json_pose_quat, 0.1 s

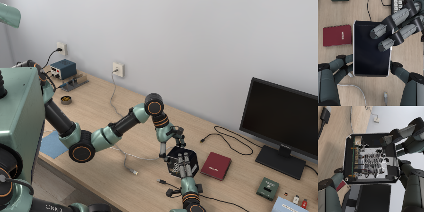R 612 114 123, 17 99 -3, -26 7 96, 98, tips 0 -58 146, 12 57 147, -12 57 147. L 580 163 143, 36 -23 -90, -71 -70 -10, 59, tips 0 39 141, 12 -37 138, -12 -37 140. Camera 318 -655 915, 19 82 -54, 98 -19 5
{"right": {"position": [0.612, 0.114, 0.123], "rotation": [0.152, -0.037, 0.717, 0.679], "gripper": 0.098, "thumb": [0.000, -0.058, 0.146], "index": [0.012, 0.057, 0.147], "middle": [-0.012, 0.057, 0.147]}, "left": {"position": [0.580, 0.163, 0.143], "rotation": [0.038, 0.897, -0.384, 0.216], "gripper": 0.059, "thumb": [0.000, 0.039, 0.141], "index": [0.012, -0.037, 0.138], "middle": [-0.012, -0.037, 0.140]}}

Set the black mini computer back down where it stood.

{"right": {"position": [0.612, 0.114, 0.124], "rotation": [0.151, -0.033, 0.718, 0.678], "gripper": 0.083, "thumb": [0.000, -0.022, 0.144], "index": [0.012, 0.026, 0.146], "middle": [-0.012, 0.027, 0.146]}, "left": {"position": [0.580, 0.164, 0.143], "rotation": [0.033, 0.897, -0.384, 0.218], "gripper": 0.045, "thumb": [0.000, 0.010, 0.131], "index": [0.012, -0.014, 0.129], "middle": [-0.012, -0.016, 0.134]}}
